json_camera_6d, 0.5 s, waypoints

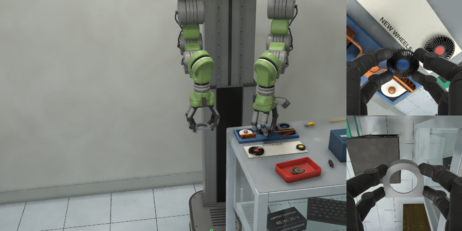R 113 39 1637, 5 89 45, 99 -10 8, 39, tips 18 -28 146, 18 26 146, -18 32 146, -18 -34 146. L 340 53 1597, 5 90 44, -62 37 -69, 28, tips 19 21 146, 18 -24 146, -18 -24 146, -18 19 146. Base. Camera 836, -5 -90 -44
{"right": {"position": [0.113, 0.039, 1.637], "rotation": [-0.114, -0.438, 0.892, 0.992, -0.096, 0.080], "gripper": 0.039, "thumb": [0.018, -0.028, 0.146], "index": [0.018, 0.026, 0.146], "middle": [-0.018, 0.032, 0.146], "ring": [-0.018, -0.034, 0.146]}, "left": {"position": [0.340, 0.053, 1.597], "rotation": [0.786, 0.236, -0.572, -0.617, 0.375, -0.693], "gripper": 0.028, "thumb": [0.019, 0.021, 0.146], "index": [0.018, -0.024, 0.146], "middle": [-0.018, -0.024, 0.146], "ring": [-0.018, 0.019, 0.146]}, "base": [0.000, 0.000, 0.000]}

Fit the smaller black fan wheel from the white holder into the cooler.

{"right": {"position": [0.113, 0.039, 1.637], "rotation": [-0.114, -0.437, 0.892, 0.992, -0.096, 0.080], "gripper": 0.024, "thumb": [0.017, -0.005, 0.139], "index": [0.022, -0.007, 0.132], "middle": [-0.014, -0.006, 0.130], "ring": [-0.014, 0.003, 0.132]}, "left": {"position": [0.304, 0.032, 1.642], "rotation": [0.386, 0.388, -0.837, -0.921, 0.211, -0.327], "gripper": 0.014, "thumb": [0.018, 0.009, 0.142], "index": [0.018, -0.007, 0.141], "middle": [-0.018, -0.008, 0.141], "ring": [-0.018, 0.004, 0.141]}, "base": [0.000, 0.000, 0.000]}
